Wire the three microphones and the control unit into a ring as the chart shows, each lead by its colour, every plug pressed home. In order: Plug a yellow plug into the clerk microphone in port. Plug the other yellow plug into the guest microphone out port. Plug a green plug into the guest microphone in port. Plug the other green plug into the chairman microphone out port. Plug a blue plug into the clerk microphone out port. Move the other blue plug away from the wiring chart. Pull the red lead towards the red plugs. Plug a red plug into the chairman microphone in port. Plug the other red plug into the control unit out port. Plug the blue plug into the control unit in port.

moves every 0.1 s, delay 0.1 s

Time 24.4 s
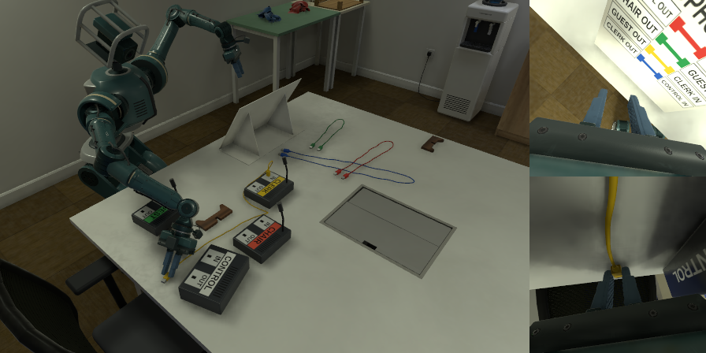C536 R422743450472570435592500460015e373675513 L471676695534594494482500402034e393621745

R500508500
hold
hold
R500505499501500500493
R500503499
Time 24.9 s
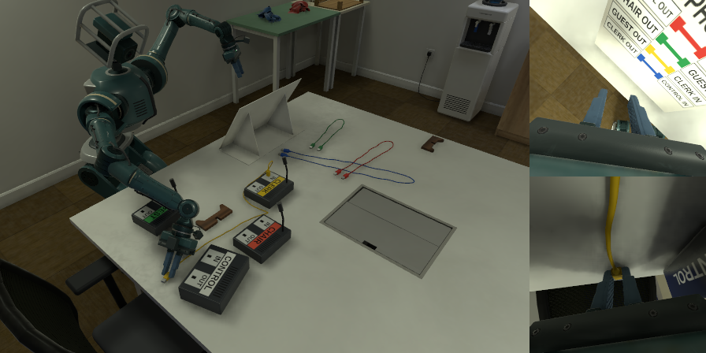C536 R422743451472570434592500460015e374675513 L471676695534594493482500402034e393621745

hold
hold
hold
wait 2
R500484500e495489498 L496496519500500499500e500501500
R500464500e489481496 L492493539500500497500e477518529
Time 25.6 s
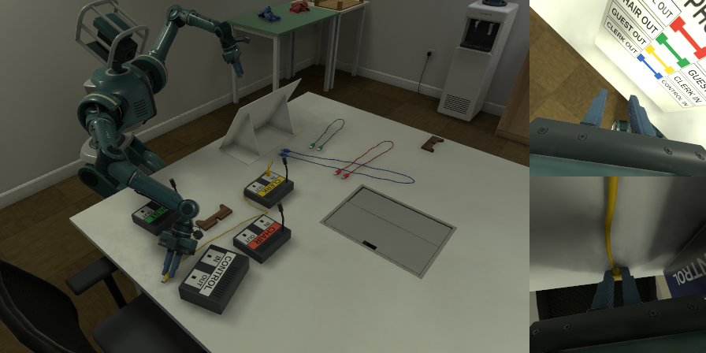C536 R422743451472570435592500460014e373675513 L471676695534594494482500402034e393621745

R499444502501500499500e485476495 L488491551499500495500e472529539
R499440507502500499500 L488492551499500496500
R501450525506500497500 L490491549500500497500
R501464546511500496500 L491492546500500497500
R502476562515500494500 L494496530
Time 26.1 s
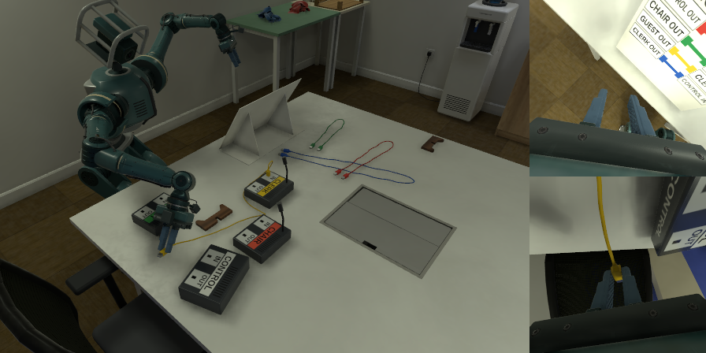C536 R422718457475575439592499461014e366665510 L466671721541591493482500402034e380634761

R503485568517500494500 L498499512
R503490569517500494500
R503490571518501493500e491494499
R503490572518501493500
R502491566517500494500
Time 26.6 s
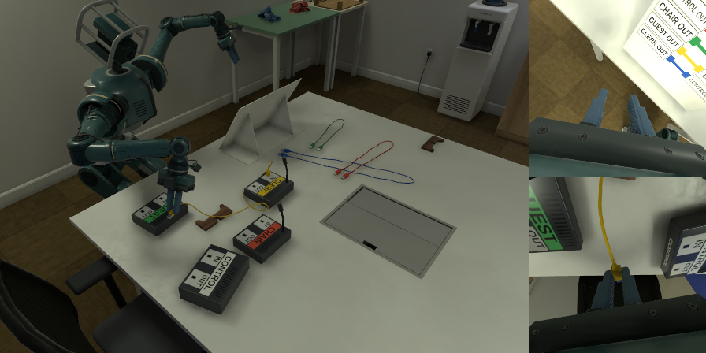C536 R424710493485592464592499460014e357662508 L465670726541591493482500402034e377639764

R501495542511500496500
R500498517
hold
hold
hold
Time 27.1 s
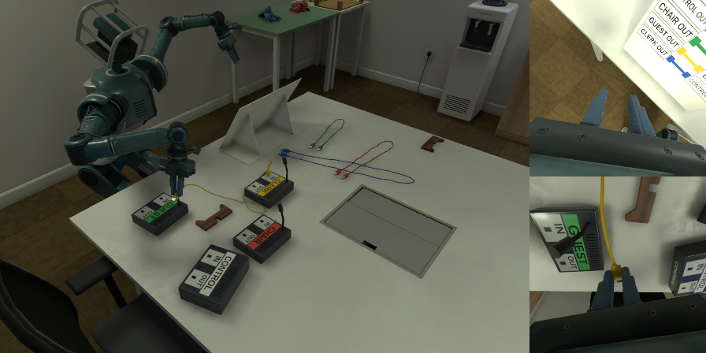C536 R424708507490597476592500460014e356661508 L465670726541591493482500402034e377639764

hold
L500499500
L500499501
hold
hold
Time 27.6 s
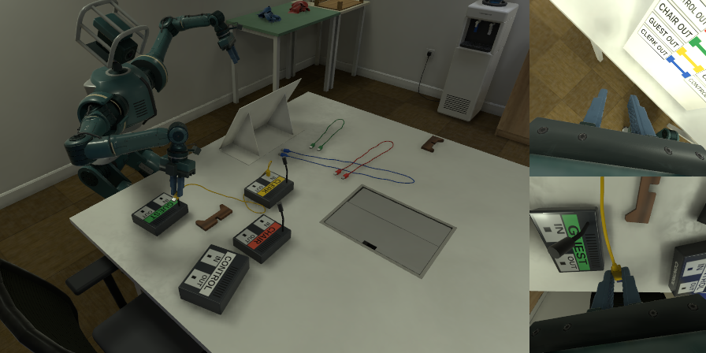C536 R424708507490597476592500460014e356661508 L465670726541591493482500402034e377639764

hold
hold
B500501495
B500503484
B500506469
B501508455
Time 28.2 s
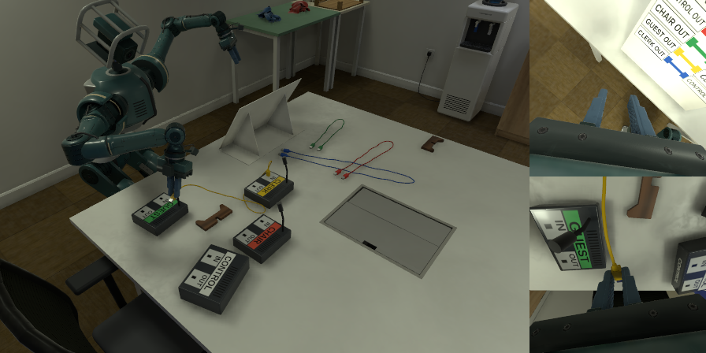C536 R421708506489597476591500458014e354661509 L467670723541591492480500402034e380639764

B502510443
B503511434
B503512428
B503513424
B502513424
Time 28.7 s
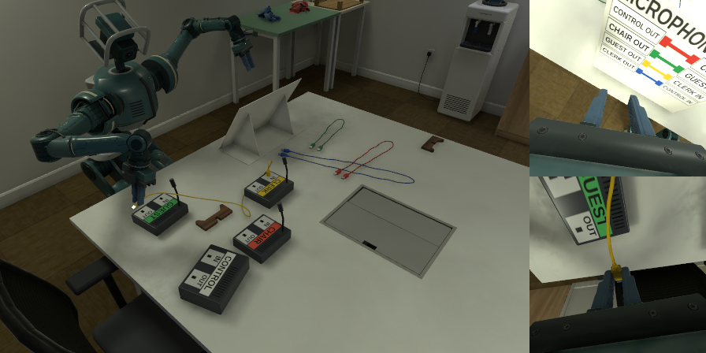C536 R386708495484597480577500436014e321661515 L486670694538591482456500410034e413639755

B502513427
B502512434
B502510442
B502508454
B501505467
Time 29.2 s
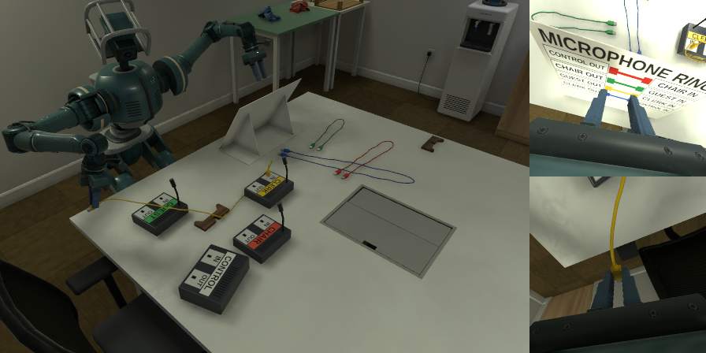C536 R356708494480597484562500421014e298661526 L496670667533591474438500422034e436639743

B501503482
R500500500
hold
hold
hold
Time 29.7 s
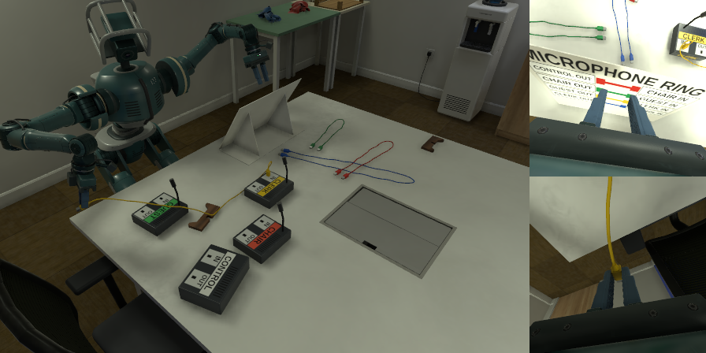C536 R350708494479597485558500419014e292661530 L498670661532591473434500425034e443639738

hold
R515504508507496491500
R531508517514493482500
R538509521518491477500
R538508521519491477500
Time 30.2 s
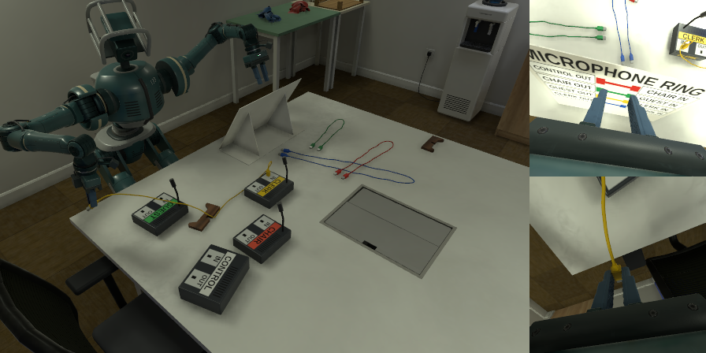C536 R358710498495600496563500422014e292662530 L498670661532591473434500425034e442639738

R537507521520491478500
R537506522521491479500
R537506523522491479500
R537506522522491480500
R535507521521491481500
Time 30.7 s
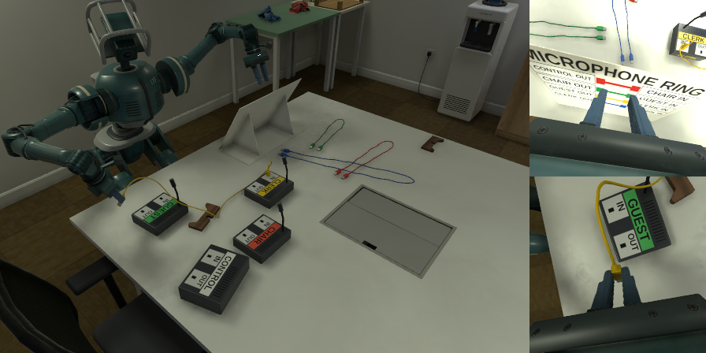C536 R377714510529589534575501434014e295666529 L498670661532591472434500425034e443639738

R531511519520492483500
R520520513514495489500e515512496
R510526506507498494500e509509498
R503519502
hold
